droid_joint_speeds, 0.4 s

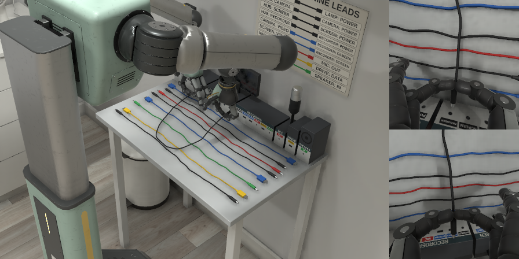R joints 77 26 -107 92 -59 -15 68, 522 -84 82, 11 11 -99, 7 99 12, 0, tips 0 -10 130, 23 78 145, 0 7 130, -23 78 145. L joints 75 15 -115 51 -59 19 39, 582 143 32, -16 -16 -97, 1 99 -17, 0, tips 0 11 129, 23 -78 145, 0 -6 131, -23 -87 141. Torso joints 866. Base. Camera -633 -1021 1156, 58 54 -61, 70 -72 2

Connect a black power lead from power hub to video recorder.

[-0.03, -0.05, -0.01, -0.12, 0.04, 0.03, -0.07, 1.00, 0.000, -0.012, 0.010, 0.000, -0.002, 0.002, 0.000, 0.017, 0.016, 0.000, -0.002, 0.002, 0.00, -0.01, -0.01, -0.02, 0.00, 0.01, -0.01, 1.00, 0.000, 0.015, 0.011, 0.000, 0.003, 0.000, 0.000, -0.025, 0.021, 0.000, 0.000, 0.000, 0.000, 0.000, 0.000, 0.000]
